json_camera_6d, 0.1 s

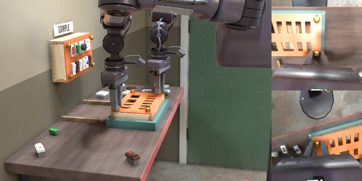R 89 -2 1287, 3 96 28, -44 26 -86, 25. L -63 48 1131, 3 96 28, -34 27 -90, 26. Base. Camera 432, -3 -96 -28
{"right": {"position": [0.089, -0.002, 1.287], "rotation": [0.900, 0.099, -0.424, -0.435, 0.261, -0.862], "gripper": 0.025}, "left": {"position": [-0.063, 0.048, 1.131], "rotation": [0.940, 0.069, -0.333, -0.339, 0.269, -0.901], "gripper": 0.026}, "base": [0.000, 0.000, 0.000]}

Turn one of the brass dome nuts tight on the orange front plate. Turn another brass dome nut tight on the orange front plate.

{"right": {"position": [0.089, -0.002, 1.288], "rotation": [0.946, 0.065, -0.317, -0.322, 0.272, -0.907], "gripper": 0.014}, "left": {"position": [-0.064, 0.048, 1.132], "rotation": [0.975, 0.035, -0.221, -0.222, 0.276, -0.935], "gripper": 0.015}, "base": [0.000, 0.000, 0.000]}
